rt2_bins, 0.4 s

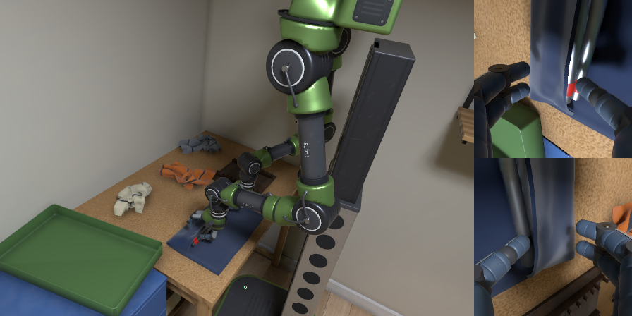R 297 -49 65, 58 -8 -81, 80 -11 59, 45, tips 0 -32 146, 12 31 147, -12 31 147. L 327 161 65, 58 -8 -81, -80 11 -58, 46, tips 0 32 146, 12 -31 147, -12 -31 147. Base. Camera -34 956 939, 25 -81 -52, -92 -37 13

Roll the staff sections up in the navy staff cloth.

0 124 129 130 129 144 128 162 128 128 128 128 128 128 128 128 128 122 128 131 130 143 128 162 128 128 128 128 128 128 128 128 128 128 128 128
